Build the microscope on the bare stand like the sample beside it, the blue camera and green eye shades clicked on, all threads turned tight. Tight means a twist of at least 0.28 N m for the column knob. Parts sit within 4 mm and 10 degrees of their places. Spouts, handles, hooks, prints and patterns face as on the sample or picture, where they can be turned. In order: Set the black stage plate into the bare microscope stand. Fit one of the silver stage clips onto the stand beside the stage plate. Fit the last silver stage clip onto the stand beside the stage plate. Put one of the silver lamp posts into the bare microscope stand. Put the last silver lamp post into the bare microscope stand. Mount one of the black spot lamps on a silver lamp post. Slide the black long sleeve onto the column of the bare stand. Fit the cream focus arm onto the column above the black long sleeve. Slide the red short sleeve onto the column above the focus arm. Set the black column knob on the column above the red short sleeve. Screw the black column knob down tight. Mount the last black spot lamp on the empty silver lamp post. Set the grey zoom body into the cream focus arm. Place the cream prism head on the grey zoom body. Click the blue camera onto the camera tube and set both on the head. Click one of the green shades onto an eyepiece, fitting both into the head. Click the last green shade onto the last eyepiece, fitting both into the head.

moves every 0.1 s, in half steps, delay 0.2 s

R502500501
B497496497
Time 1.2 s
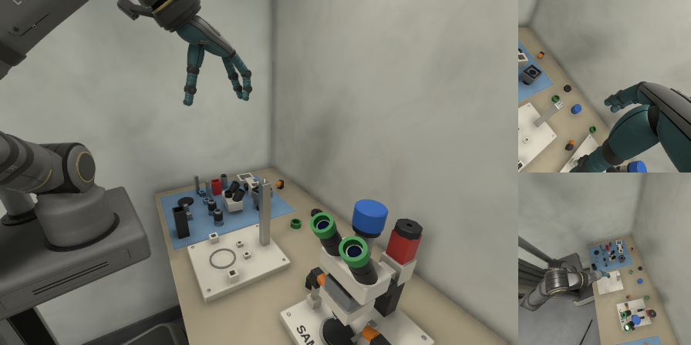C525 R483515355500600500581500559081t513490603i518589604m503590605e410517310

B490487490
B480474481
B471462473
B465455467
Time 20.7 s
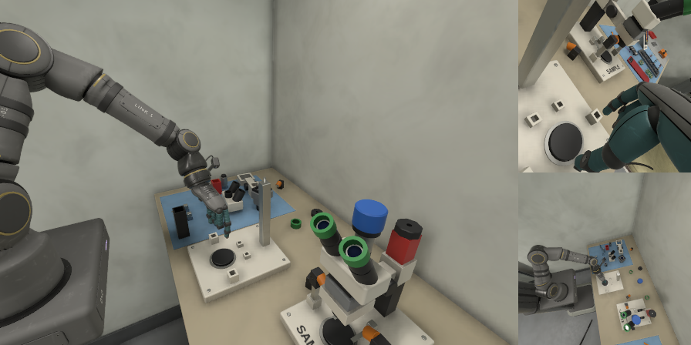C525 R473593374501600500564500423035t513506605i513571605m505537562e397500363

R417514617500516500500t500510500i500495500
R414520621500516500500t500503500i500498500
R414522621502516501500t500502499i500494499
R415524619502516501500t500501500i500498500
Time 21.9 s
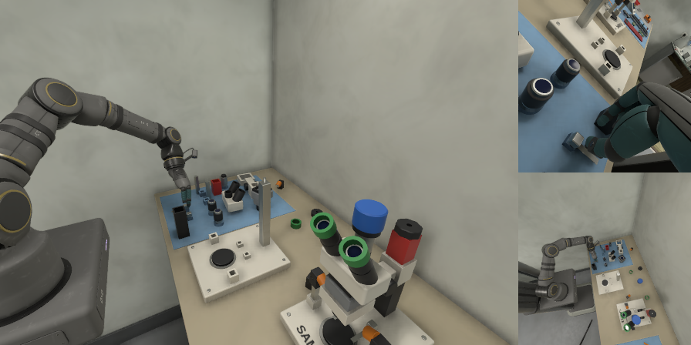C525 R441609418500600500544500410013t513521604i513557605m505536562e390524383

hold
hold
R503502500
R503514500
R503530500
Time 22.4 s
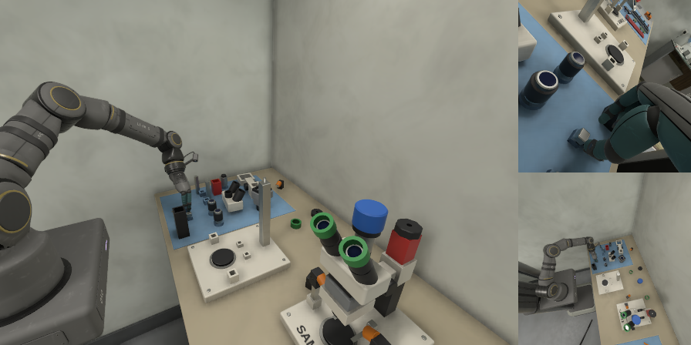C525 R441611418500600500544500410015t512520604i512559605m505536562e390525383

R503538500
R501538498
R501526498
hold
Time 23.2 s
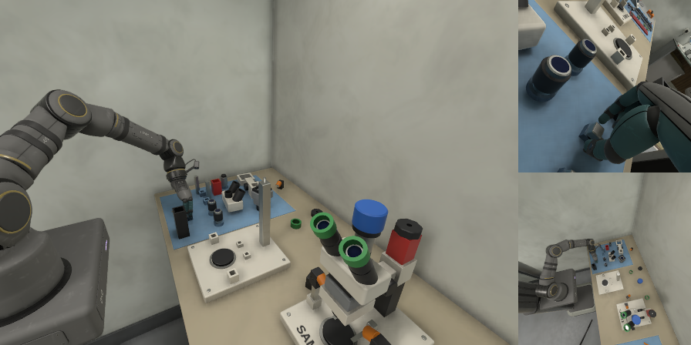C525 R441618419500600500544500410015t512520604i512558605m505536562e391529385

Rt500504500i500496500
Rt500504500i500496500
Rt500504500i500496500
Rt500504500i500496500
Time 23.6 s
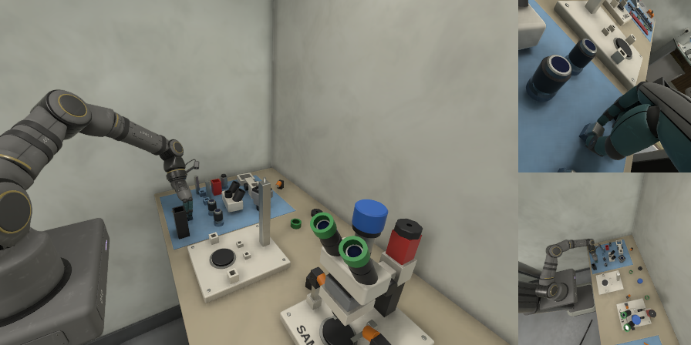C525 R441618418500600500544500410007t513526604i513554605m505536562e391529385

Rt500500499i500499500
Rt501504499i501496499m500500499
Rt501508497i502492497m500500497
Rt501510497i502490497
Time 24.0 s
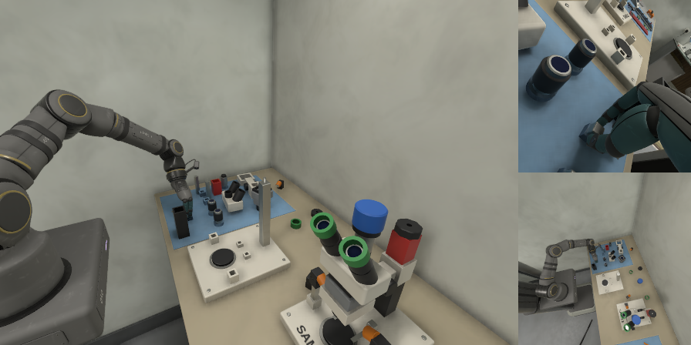C525 R441618418500600500544500410005t513527604i513552605m505536562e391529385

Ri501491497m500500497
Rt501510497i501491497m500500497
hold
Rm500500497
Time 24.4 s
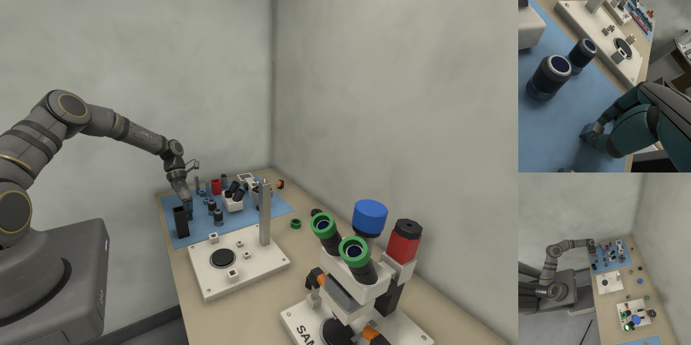C525 R441618418500600500544500410003t513528604i513551605m505537558e391529385

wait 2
R501482498m500500498
R501464498
R501438498
R504420498m500501498
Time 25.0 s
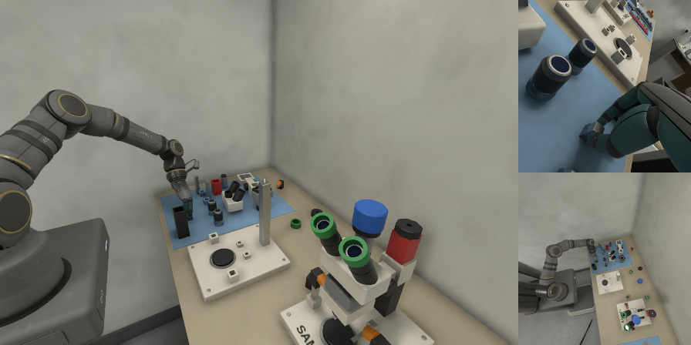C525 R441617418500600500544500410003t513528604i514551605m506537555e391527385

R512400491
R524390481
R548404459
R574430438
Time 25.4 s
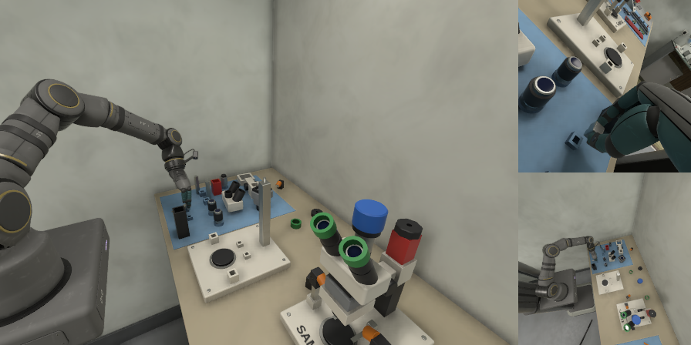C525 R442602418500600501544500410003t513528604i514551605m506538553e391519381

R592462421
R602482414
R605494411
R606500409
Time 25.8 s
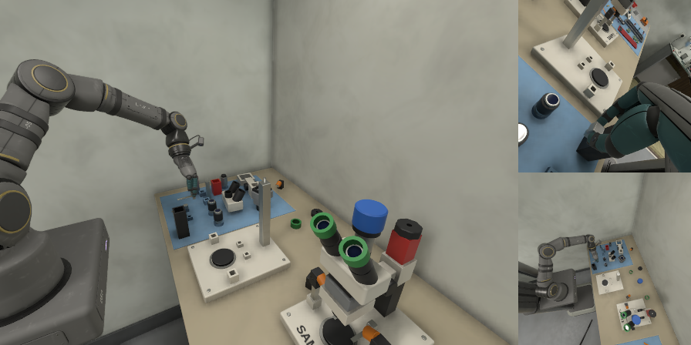C525 R453593409500600501544500410003t513528604i514551605m506538552e394512376

R606502409
R606506409
R603514413
R597530418
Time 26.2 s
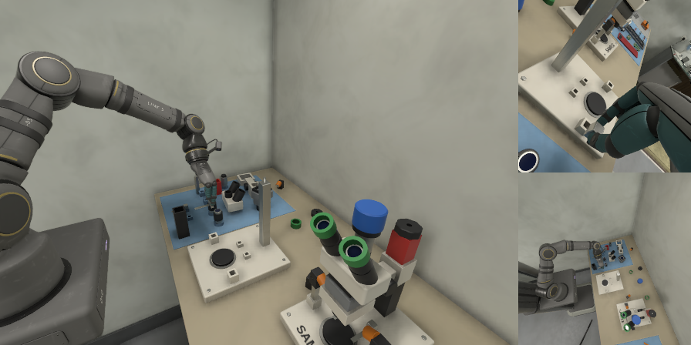C525 R470593395500600500544500410003t513528604i514551605m506538552e402510374

R576554435
R551576456
R524576478
R510562490
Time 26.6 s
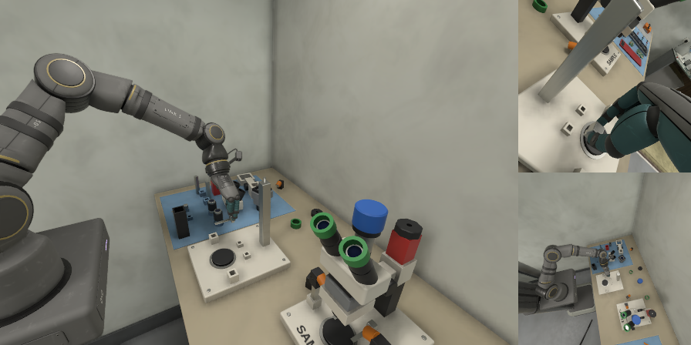C525 R484599383500600500544500410003t513528604i514551605m506538552e410514375

R502538497
hold
hold
hold
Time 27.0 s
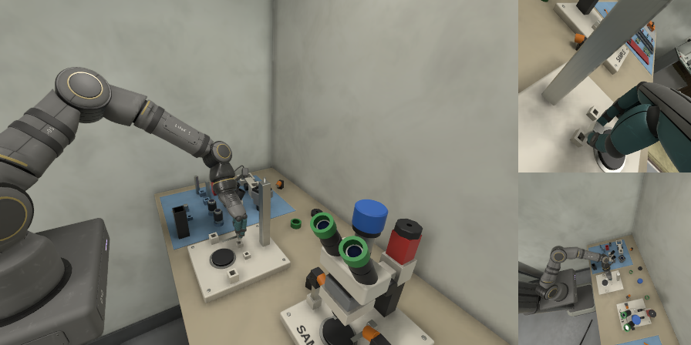C525 R486608381500600500544500410003t513528604i514551605m506538552e412518377

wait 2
R500502500
R500506500500502500500
R500510500
R500512500
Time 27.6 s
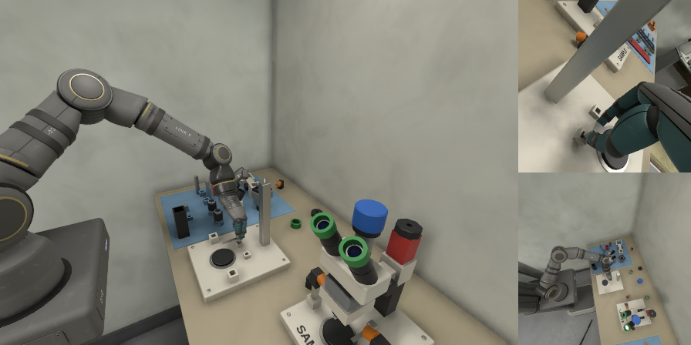C525 R486609381500600500544500410003t513528604i514551605m506538552e412518377

R501514498
R501514498
R501516498
R500516500
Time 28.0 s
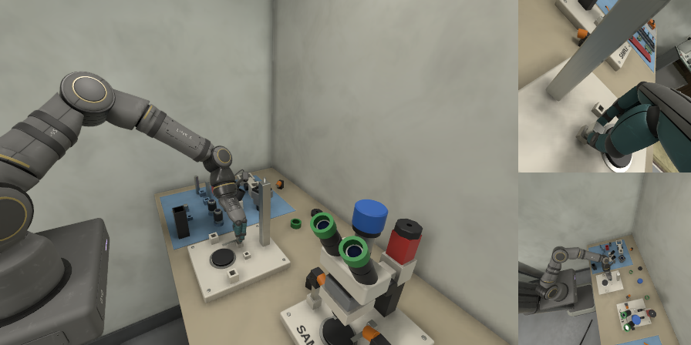C525 R486611381500600500543500410003t513529604i514551605m506538552e413520378

R501498498
R501492498t502509498
hold
hold
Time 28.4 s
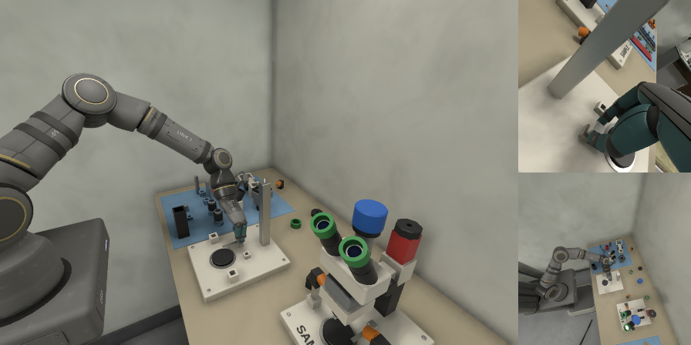C525 R486612381500600500543500410003t513528604i514551605m506538552e413520378

hold
hold
R500500500t502516494i502484494m500500501
R500504500t503526488i504475488
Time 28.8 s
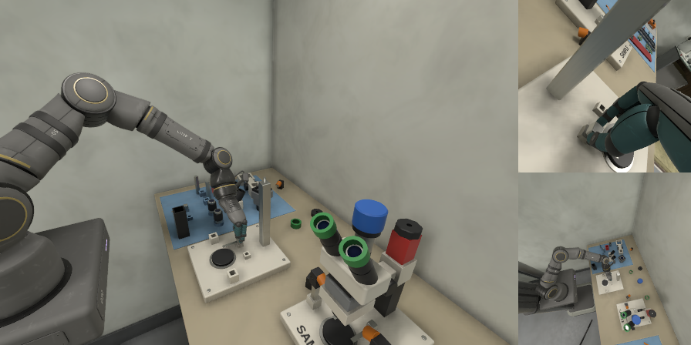C525 R486612381500600500543500410004t513528604i514551605m506538552e413520378

R500508500t504527487i505474487
R500510500t504527487
R500514500503500500500i505473486
R500516500m500500499
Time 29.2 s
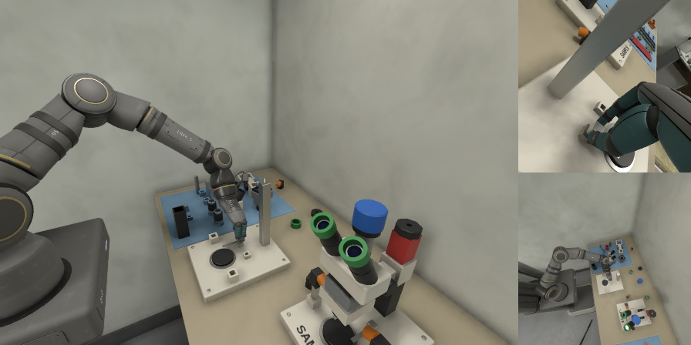C525 R486612381500600500543500410002t513530604i513551605m506538553e413520378

hold
hold
hold
hold
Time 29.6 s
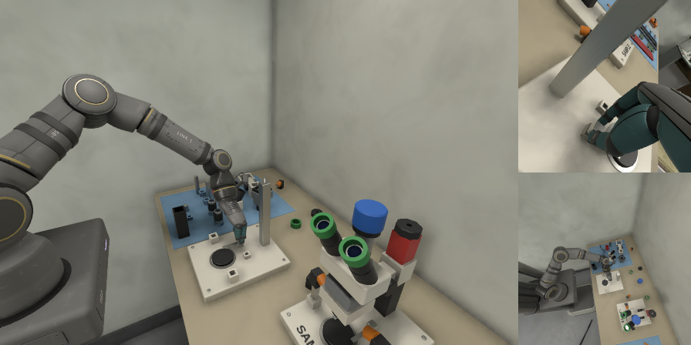C525 R486613381501600501543501410002t513530604i513551605m506538552e413521379

R500502500
R500496500t503520492i504479491
Rt501507498i501493498
R500496500501500498500t500499500i500501500
Rt500499500i500501500
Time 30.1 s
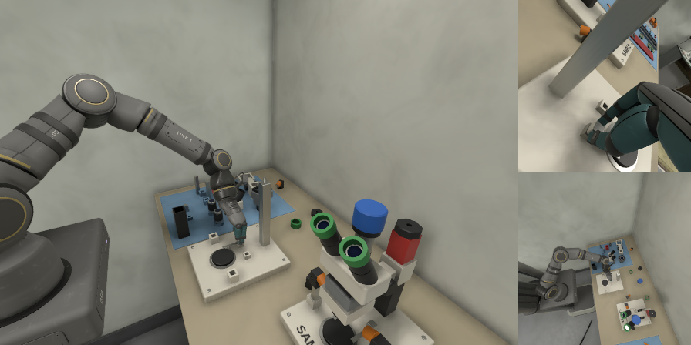C525 R486613381501600501543501410002t513529604i513551605m506538552e413520378

R501498498t500498500i500501500
Rt500498500i500501500
Rt500497500i500502500
hold
Rt500496500m500499502
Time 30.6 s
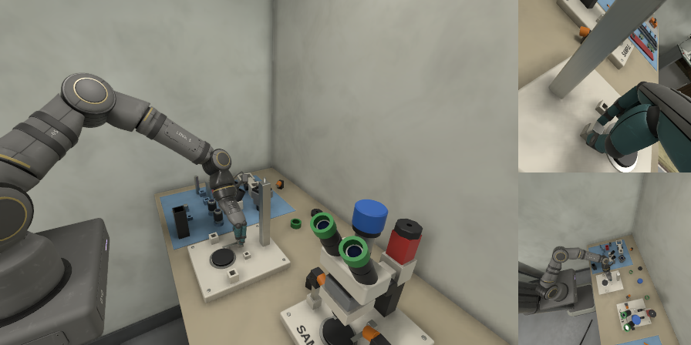C525 R486613381501600502543501410008t513526604i513555605m506538552e413520378

Rm500499506
R501496498t500497500i500501500m500499507
R501482498t500496500i500503500m500500506
R501460498m500500504
R500434497
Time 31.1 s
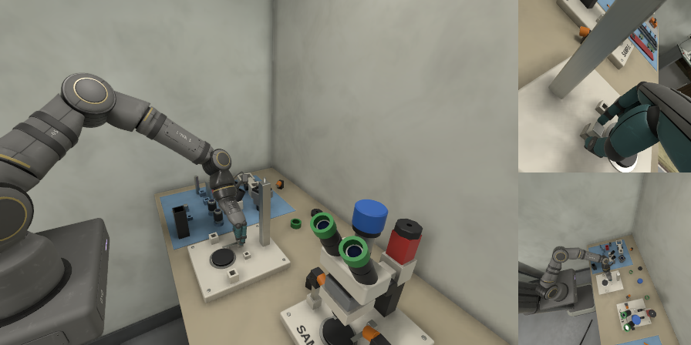C525 R486612381501600502543501410012t513522604i513557605m506536559e412520378

R496414502m500500502
R477412520
R454424545
R430454567499498502500
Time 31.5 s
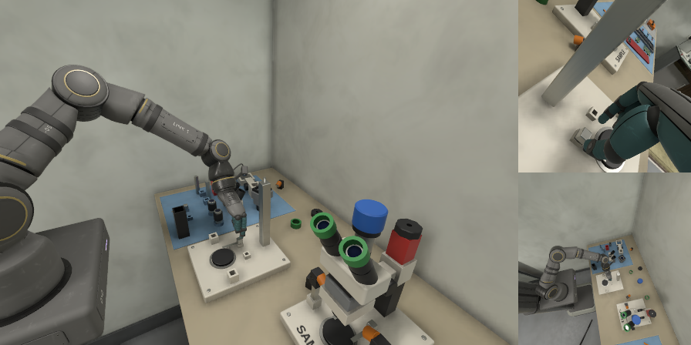C525 R485601382502600502543501410015t513520604i513559605m506536562e410513375

R415484583
R406506592
R403518595499498502500
R403522595
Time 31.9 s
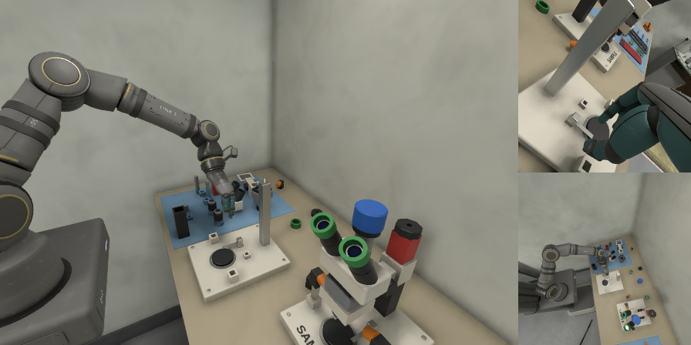C525 R475595392501600501544501410015t513520604i513559605m506536562e402511375

R403522595
R403524595499498502500
R405522593
R403524592
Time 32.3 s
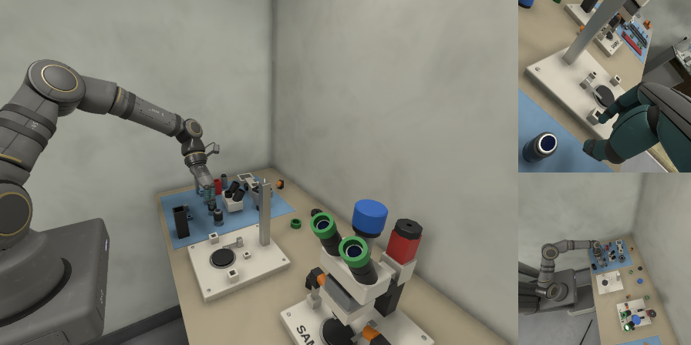C525 R457599409501600501545500411015t513520604i513559605m506536562e396516379

R404524591502498501500
R411532585502498501500
R422538577
R446544552
